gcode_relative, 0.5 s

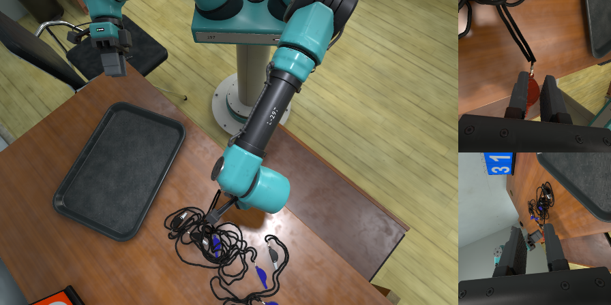R 523 -331 385, 84 15 -51, -50 -12 -86, 26. L 763 -24 232, -17 -45 -88, -76 -51 41, 19. Camera 900 29 907, -33 -9 -94, -10 99 -6

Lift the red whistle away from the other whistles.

T1 G91 G1 X14.6 Y30.0 Z54.9 A-1.0 B-6.4 C5.7 S25.7
T2 G91 G1 X-50.7 Y9.3 Z59.1 A-13.3 B8.8 C9.7 S0.5
